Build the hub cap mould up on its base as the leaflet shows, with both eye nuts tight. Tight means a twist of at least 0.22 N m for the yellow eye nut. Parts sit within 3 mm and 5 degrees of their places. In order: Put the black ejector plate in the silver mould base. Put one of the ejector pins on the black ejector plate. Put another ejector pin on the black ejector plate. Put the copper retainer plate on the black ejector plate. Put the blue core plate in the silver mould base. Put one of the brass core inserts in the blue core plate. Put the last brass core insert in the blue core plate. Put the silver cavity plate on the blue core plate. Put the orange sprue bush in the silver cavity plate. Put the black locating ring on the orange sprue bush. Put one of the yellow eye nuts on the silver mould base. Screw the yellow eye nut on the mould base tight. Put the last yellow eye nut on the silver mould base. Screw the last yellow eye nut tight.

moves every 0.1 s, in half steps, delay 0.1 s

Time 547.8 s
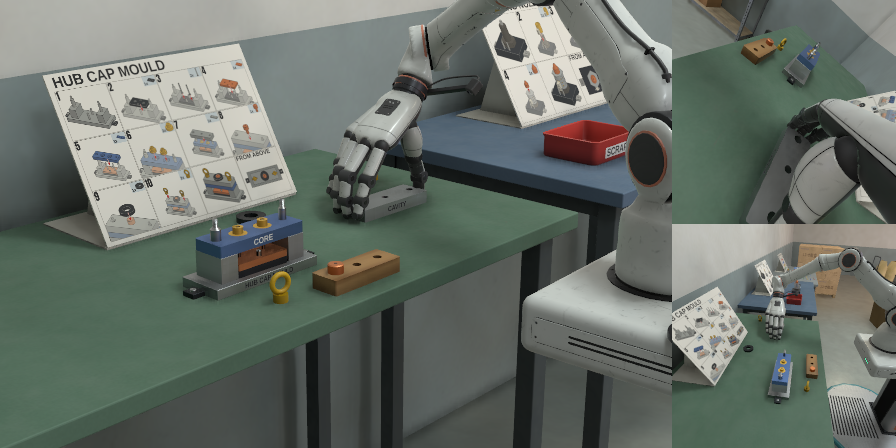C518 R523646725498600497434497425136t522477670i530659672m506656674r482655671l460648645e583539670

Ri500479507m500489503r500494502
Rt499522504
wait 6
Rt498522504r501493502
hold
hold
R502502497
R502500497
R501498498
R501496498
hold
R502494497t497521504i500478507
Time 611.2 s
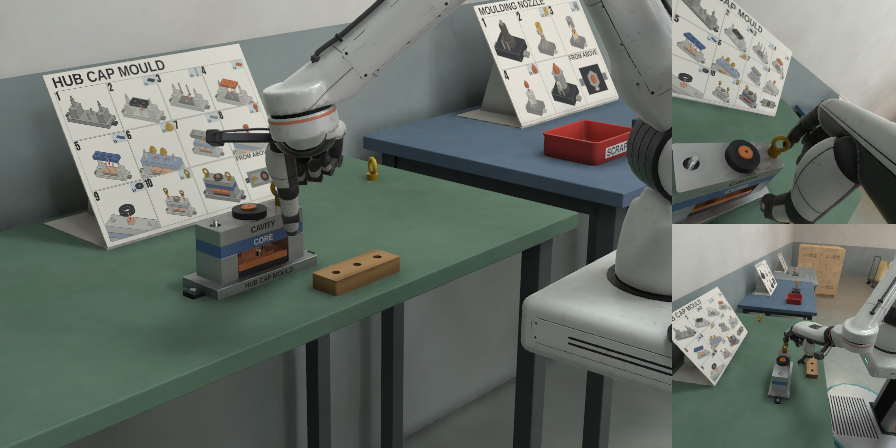C518 R483621646500593537498463593052t521518677i521621678m509562605r486557594l470556584e573513601

R480500474i500494500
R468498485i501493501
R466498501i502493501
R468498518i502495501
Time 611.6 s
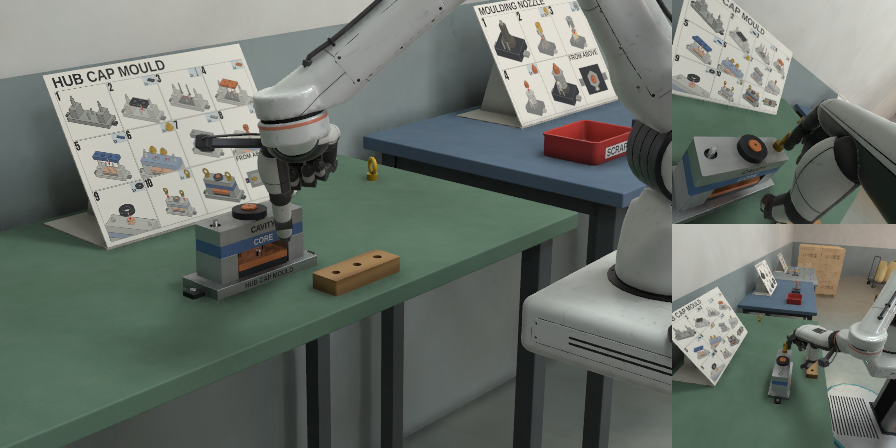C518 R480621640500593537499463593050t521518677i520617678m509562605r486557594l470556584e570515599

R478500531i502498500
R493500538
R513498535i501504500
R528498529i500507500
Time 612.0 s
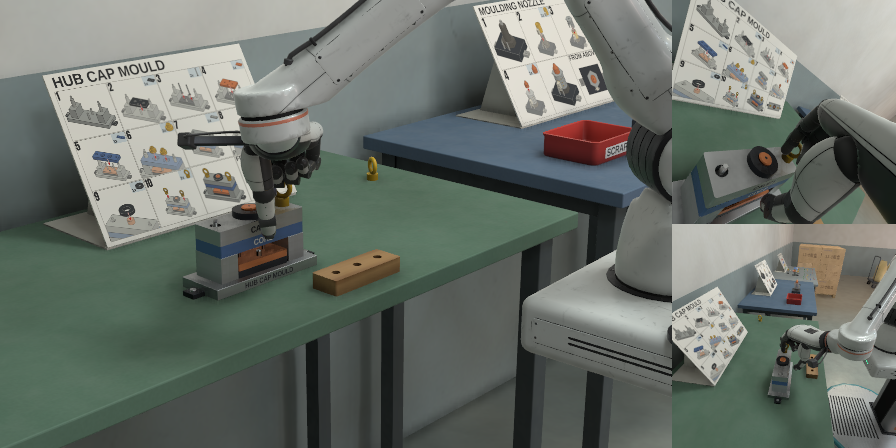C518 R475621645501593537499463593045t521518677i522607678m509562605r486557594l470556584e566517601

R532498517i499508500
R529500508i498508500
R520500500i498505500
R510498500
